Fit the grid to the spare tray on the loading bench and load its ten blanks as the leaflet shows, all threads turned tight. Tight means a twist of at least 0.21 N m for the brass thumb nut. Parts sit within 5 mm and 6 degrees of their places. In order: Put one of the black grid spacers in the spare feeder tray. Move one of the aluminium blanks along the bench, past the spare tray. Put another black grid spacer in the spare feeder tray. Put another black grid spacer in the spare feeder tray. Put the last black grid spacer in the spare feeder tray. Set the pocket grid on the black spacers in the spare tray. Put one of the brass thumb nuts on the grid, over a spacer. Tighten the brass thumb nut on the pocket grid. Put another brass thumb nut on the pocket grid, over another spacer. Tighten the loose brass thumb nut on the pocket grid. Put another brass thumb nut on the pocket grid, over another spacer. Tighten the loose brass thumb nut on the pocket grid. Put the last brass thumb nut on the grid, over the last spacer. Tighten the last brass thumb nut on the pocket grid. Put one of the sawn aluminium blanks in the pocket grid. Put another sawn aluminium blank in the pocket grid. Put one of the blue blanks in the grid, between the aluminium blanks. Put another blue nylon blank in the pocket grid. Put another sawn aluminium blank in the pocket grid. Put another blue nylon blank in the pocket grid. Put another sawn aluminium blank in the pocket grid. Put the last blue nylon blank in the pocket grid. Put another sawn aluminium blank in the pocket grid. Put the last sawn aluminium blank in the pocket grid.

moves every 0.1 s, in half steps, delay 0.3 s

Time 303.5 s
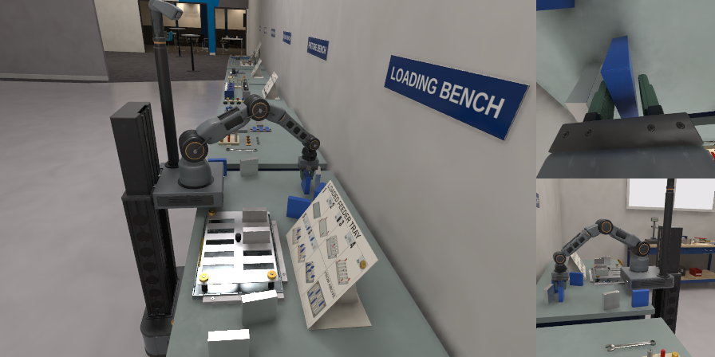C528 R553677589500600501400500492036e486582565

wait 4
R498498501
hold
hold
hold
R496472495
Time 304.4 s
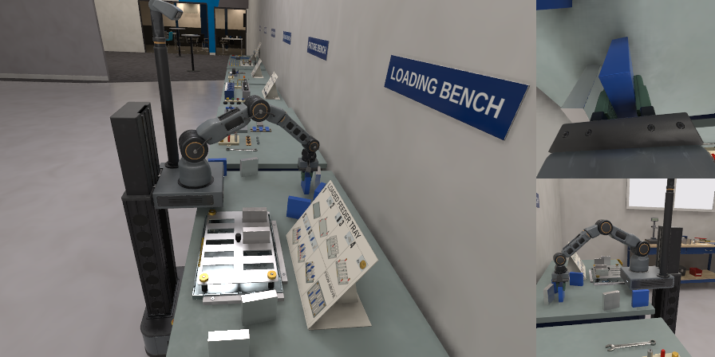C528 R553678589500600501400500492025e486582565

R488448488500504500500
R465436463500516500500
R441442436500528500500
R424446417500536500500
R418450411500538500500
R415452410499538503500
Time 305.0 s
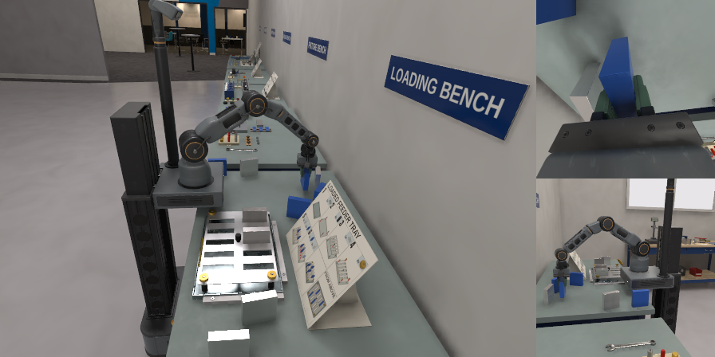C528 R550670586500600501400500497025e482574563

R416454412499538503500
R417456409498540501500
R420458407500540500500
R423460402501542502500
R427464398499544503500
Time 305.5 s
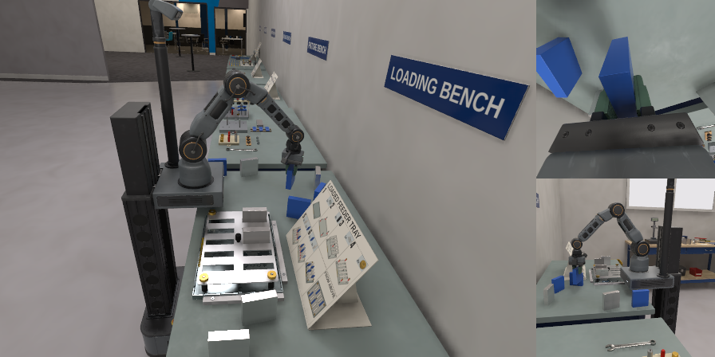C528 R528657563501600501405500530025e464553550

R433468391498546501500
R438472387498548501500
R445480382500550500500
R454486378501550502500
R463492375499552503500
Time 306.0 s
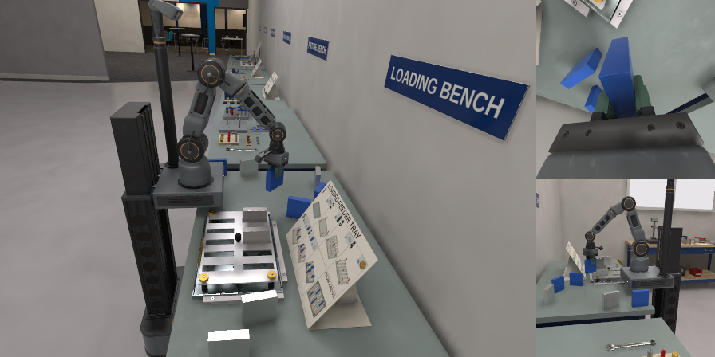C528 R508648537501600501424500564025e443543540

R469496372498554501500
R470504371498554501500
R474516379498550501500
R481550406498538501500
R489580442498524501500
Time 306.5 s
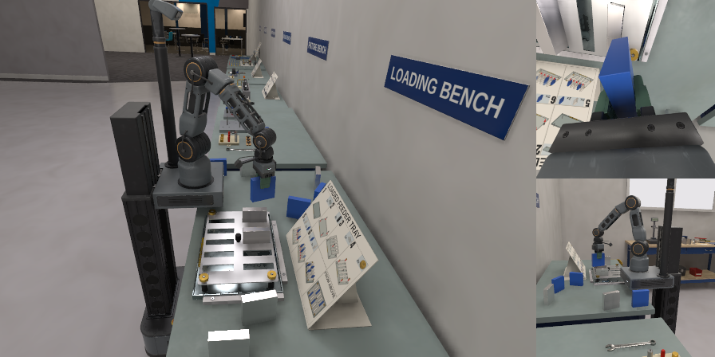C528 R496645505501600501461499592025e436542534

R494582474498512501500
R499562492
R499532498
hold
hold
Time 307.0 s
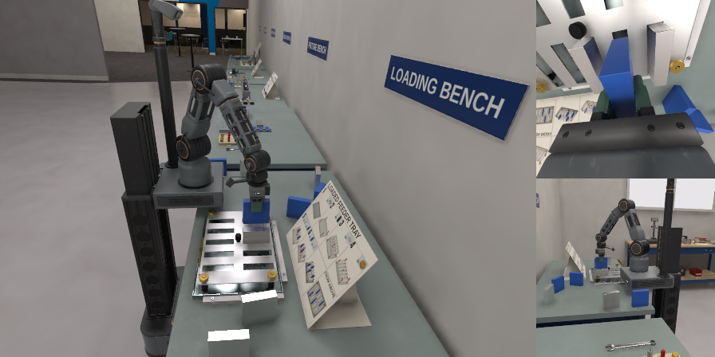C528 R491659485501600500490500600025e446547521

hold
R500510500
R498524501500498500500
R498532501
R498532501
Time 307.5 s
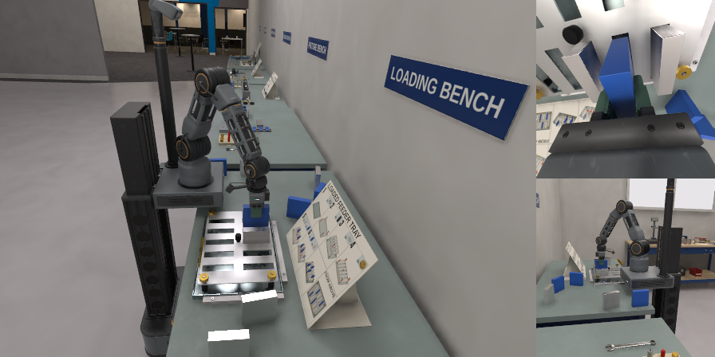C528 R491663484501600500490500600025e449548519

R500538500
R500544500
R500538500
R500524500
R500510500
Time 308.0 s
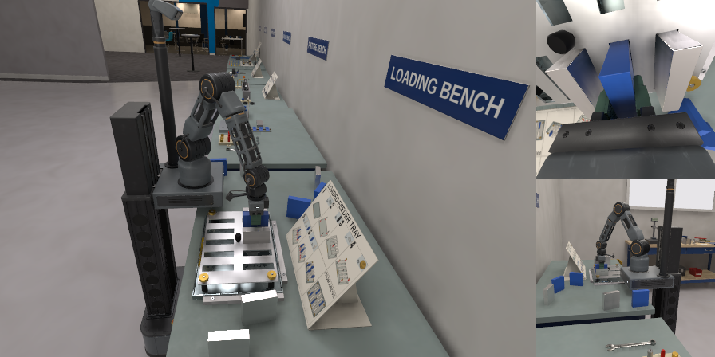C528 R491673484501600500489500599025e454552515

R500502500
hold
hold
hold
R500502500500500500513
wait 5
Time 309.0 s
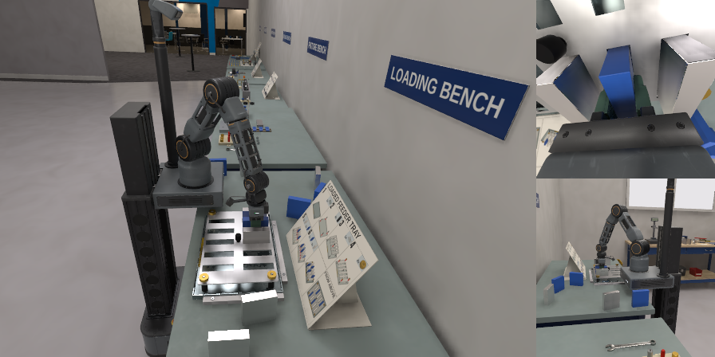C528 R491678484501600500490500599025e457555512

hold
hold
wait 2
R500494500
R500472500
R501444502
